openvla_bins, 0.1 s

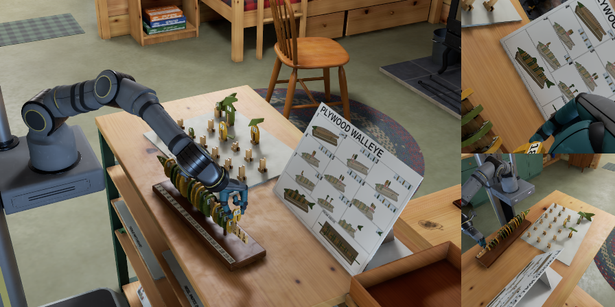R 14 147 1513, 9 90 42, 82 -30 48, 11, tips 13 23 104, 12 55 105, 5 37 53. Base. Camera 1059, 0 -85 -53

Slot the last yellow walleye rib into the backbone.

128 130 129 128 128 128 0 128 128 128 128 128 128 128 128 128 128 128 128
